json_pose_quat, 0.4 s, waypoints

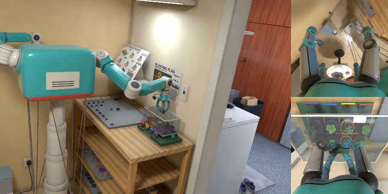R -212 -690 187, -1 -1 -100, 72 -69 0, 19, tips 0 -15 122, 16 0 122, 0 17 122, -17 0 122. L 415 50 366, 0 0 -100, 0 -100 0, 126, tips 0 73 123, 73 0 123, 0 -73 123, -73 0 123. Base. Camera -1593 418 872, 78 -54 -32, -53 -84 12
{"right": {"position": [-0.212, -0.690, 0.187], "rotation": [0.004, 0.920, 0.393, -0.007], "gripper": 0.019, "thumb": [0.000, -0.015, 0.122], "index": [0.016, 0.000, 0.122], "middle": [0.000, 0.017, 0.122], "ring": [-0.017, 0.000, 0.122]}, "left": {"position": [0.415, 0.050, 0.366], "rotation": [0.000, 1.000, 0.000, -0.002], "gripper": 0.126, "thumb": [0.000, 0.073, 0.123], "index": [0.073, 0.000, 0.123], "middle": [0.000, -0.073, 0.123], "ring": [-0.073, 0.000, 0.123]}, "base": [0.000, 0.000, 0.000]}

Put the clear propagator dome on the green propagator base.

{"right": {"position": [-0.212, -0.690, 0.167], "gripper": 0.004, "thumb": [0.000, 0.007, 0.108], "index": [-0.015, 0.000, 0.100], "middle": [-0.001, -0.014, 0.099], "ring": [0.014, 0.001, 0.100]}, "left": {"position": [0.414, 0.051, 0.366], "rotation": [0.001, 1.000, 0.000, -0.002]}}
